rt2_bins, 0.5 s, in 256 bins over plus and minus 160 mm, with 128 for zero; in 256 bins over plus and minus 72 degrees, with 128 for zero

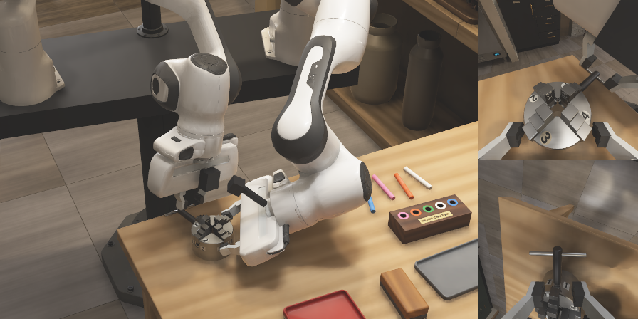R 671 -70 66, 18 -20 -96, -44 86 -26, 32. L 748 -17 39, -25 -86 -45, -96 28 0, 80. Camera 1836 -287 1068, -77 21 -61, 26 97 0

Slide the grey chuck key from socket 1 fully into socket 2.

0 134 124 106 128 128 128 154 126 120 124 128 128 129 128
